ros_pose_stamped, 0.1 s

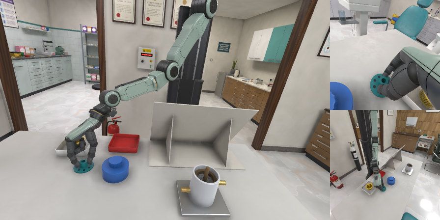R 572 -486 27, 30 16 -94, 46 -89 0, 10, tips 19 36 148, 21 75 150, 8 55 76, -13 52 67. Base. Camera 1063 -243 445, -93 9 -35, 5 99 10
pose: {position: {x: 0.5721, y: -0.4856, z: 0.0267}, orientation: {x: -0.957, y: -0.234, z: -0.166, w: 0.042}}
gripper: {position: 0.0097}
thumb: {thumb_x: 0.0190, thumb_y: 0.0360, thumb_z: 0.1485}
index: {index_x: 0.0208, index_y: 0.0750, index_z: 0.1502}
middle: {middle_x: 0.0081, middle_y: 0.0545, middle_z: 0.0759}
ring: {ring_x: -0.0135, ring_y: 0.0523, ring_z: 0.0669}
base: {forward: 0.0000, left: 0.0000, turn_left: 0.000}

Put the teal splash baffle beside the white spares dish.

pose: {position: {x: 0.5721, y: -0.4857, z: 0.0256}, orientation: {x: -0.956, y: -0.239, z: -0.166, w: 0.043}}
gripper: {position: 0.0000}
thumb: {thumb_x: 0.0200, thumb_y: 0.0420, thumb_z: 0.1465}
index: {index_x: 0.0218, index_y: 0.0690, index_z: 0.1482}
middle: {middle_x: 0.0080, middle_y: 0.0537, middle_z: 0.0764}
ring: {ring_x: -0.0135, ring_y: 0.0523, ring_z: 0.0668}
